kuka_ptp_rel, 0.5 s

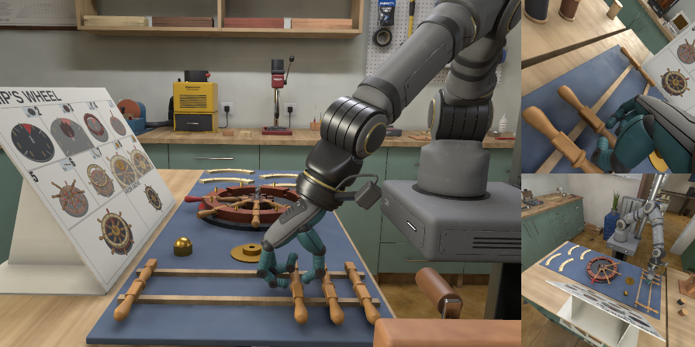R joints -76 42 -35 97 7 31 46, 408 339 17, -21 0 -98, 98 1 -21, 8, tips 15 24 90, 15 54 92, 5 36 62. Torso joints 578. Base. Camera 450 808 268, 1 -98 -21, -100 -2 1

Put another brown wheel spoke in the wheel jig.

GRIP(0.4)
SET_thumb({thumb_x 0.1, thumb_y 5.0, thumb_z 0.3})
SET_index({index_x 1.0, index_y -8.6, index_z -0.3})
